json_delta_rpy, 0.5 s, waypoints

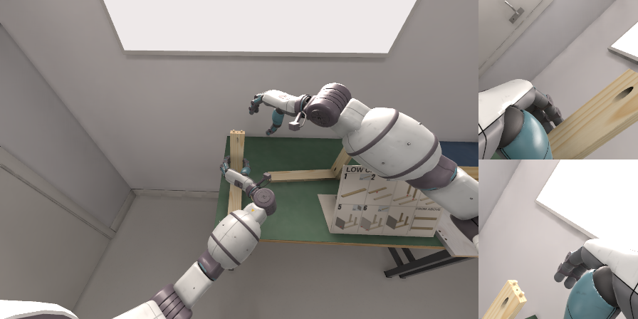R 683 -63 1177, 36 30 -88, 68 56 47, 79, tips 22 8 154, 33 108 155, 9 107 155. L 682 36 951, 99 2 -16, 2 -100 -3, 54, tips 22 -21 153, 34 -95 155, 9 -95 155. Base. Head 2 46. Camera 124 3 1539, 69 3 -72, 4 -100 0

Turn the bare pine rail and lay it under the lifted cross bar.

{"right": {"position": {"x": -0.1, "y": 0.0, "z": -0.4}, "thumb": {"thumb_x": 0.1, "thumb_y": -0.4, "thumb_z": 0.0}, "index": {"index_x": 0.1, "index_y": 0.4, "index_z": 0.0}, "middle": {"middle_x": 0.0, "middle_y": -0.2, "middle_z": 0.0}}, "left": {"position": {"x": 0.5, "y": -0.1, "z": -3.2}, "rotation": {"roll": -1.1, "pitch": -0.6, "yaw": 0.0}, "grip": 0.33, "thumb": {"thumb_x": 1.8, "thumb_y": -31.0, "thumb_z": -6.9}, "index": {"index_x": -1.4, "index_y": 16.2, "index_z": -3.1}, "middle": {"middle_x": -1.0, "middle_y": 16.2, "middle_z": -4.2}}, "base": {"forward": -0.2, "left": 0.0, "turn_left": 0.0}, "head": {"pan": 0.5, "tilt": 0.0}}
